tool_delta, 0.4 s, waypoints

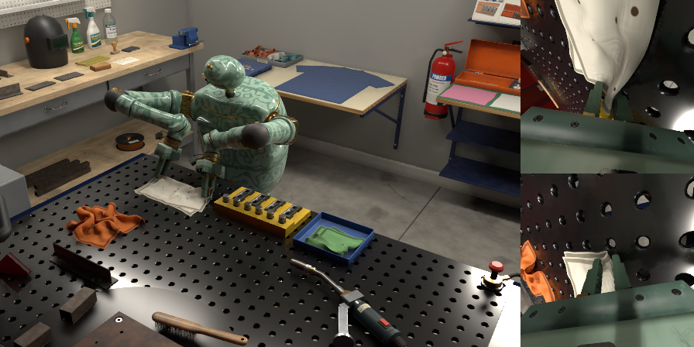R -387 1003 1887, -38 87 -30, 42 46 78, 18. L -187 1003 1729, -10 73 -67, 63 57 52, 18. Base. Camera 1026, 0 47 88, 100 -1 0

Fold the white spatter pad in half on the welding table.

R500504495 L499503488500500500500 B500500500
